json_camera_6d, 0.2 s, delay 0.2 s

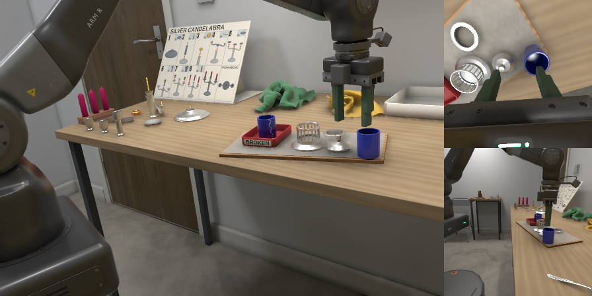R 266 -62 822, 12 94 33, 57 21 -80, 56. Camera 335, -12 -94 -33
{"arm": {"position": [0.266, -0.062, 0.822], "rotation": [0.815, -0.281, 0.506, 0.567, 0.214, -0.795], "gripper": 0.056}}

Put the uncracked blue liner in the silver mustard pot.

{"arm": {"position": [0.290, -0.053, 0.801], "rotation": [0.815, -0.283, 0.505, 0.567, 0.211, -0.796], "gripper": 0.056}}
